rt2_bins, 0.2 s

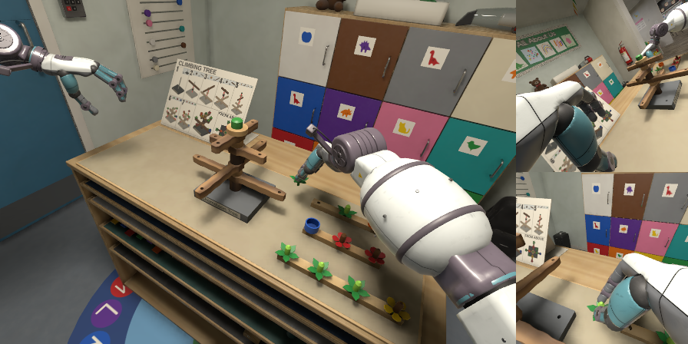R 896 -112 121, -2 49 -87, 100 2 -1, 0, tips 22 43 152, 24 71 154, 9 55 79. L 747 487 243, 30 -29 -91, -66 62 -42, 74, tips 22 -11 153, 34 -105 155, 9 -105 155. Base. Camera 277 -255 572, 73 34 -59, 46 -88 7

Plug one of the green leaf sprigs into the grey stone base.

0 124 153 131 129 129 156 255 128 128 128 128 128 128 128 128 128 128 128 128 128 128 128 97 128 128 128 128 128 128 128 128 128 128 128 128
